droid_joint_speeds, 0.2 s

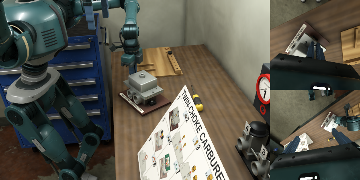R joints 148 31 -116 92 -42 98 -127, 389 -147 411, 0 0 -100, 0 100 0, 110. L joints 95 24 -103 101 -88 80 -117, 430 56 89, 0 1 -100, 23 97 1, 8. Torso joints 418. Base. Camera 738 -925 674, -25 80 -54, 96 26 -5

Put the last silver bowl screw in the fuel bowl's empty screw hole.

[0.00, 0.00, 0.00, -0.01, 0.00, 0.01, 0.00, 0.00, 0.02, -0.02, -0.01, -0.02, 0.04, 0.01, -1.96, 1.00, -0.005, 0.000, 0.000, 0.00]
